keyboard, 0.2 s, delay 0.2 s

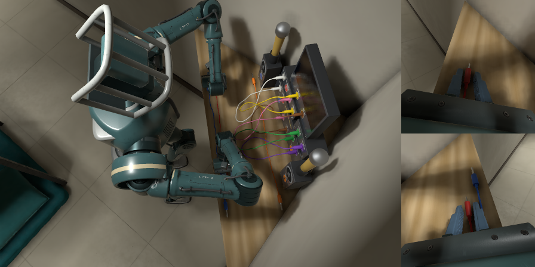R 57 1161 199, 9 63 -77, -99 -1 -12, 21. L -7 1161 745, -9 64 76, 99 0 11, 24. Base. Camera 1981, -5 94 35, 100 5 0

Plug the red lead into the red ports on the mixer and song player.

-
